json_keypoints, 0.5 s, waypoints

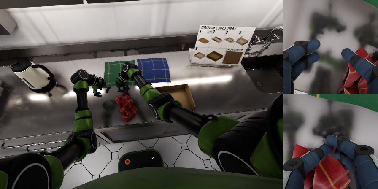R 610 52 28, 0 -1 -100, 24 -97 1, 0, tips 0 -5 145, 12 1 146, -12 5 148. L 586 196 77, 0 0 -100, 32 -95 0, 34, tips 0 26 146, 12 -25 147, -12 -25 146. Base. Camera 101 -8 873, 48 -7 -88, -15 -99 0
{"right": {"points": [610.3, 52.8, 148.0, 607.8, 61.5, 27.9, 612.7, 42.1, 28.1], "thumb": [0.0, -4.9, 144.9], "index": [11.5, 0.8, 145.9], "middle": [-11.5, 4.8, 147.5]}, "left": {"points": [586.3, 196.2, 197.1, 594.7, 170.4, 77.2, 577.6, 221.4, 77.1], "thumb": [0.0, 25.9, 145.6], "index": [11.5, -24.8, 146.7], "middle": [-11.5, -25.0, 146.5]}, "base": [0.0, 0.0, 0.000]}

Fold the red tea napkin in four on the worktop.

{"right": {"points": [607.1, 30.3, 174.3, 604.7, 40.2, 54.3, 609.2, 20.2, 54.3], "thumb": [0.0, 24.6, 125.3], "index": [11.5, -20.9, 132.7], "middle": [-11.5, -21.9, 131.8]}, "left": {"points": [585.2, 172.5, 196.0, 594.1, 146.6, 76.0, 575.7, 197.7, 75.9], "thumb": [0.0, 26.2, 145.6], "index": [11.5, -24.6, 146.7], "middle": [-11.5, -24.8, 146.3]}, "base": [0.1, 0.1, 0.000]}
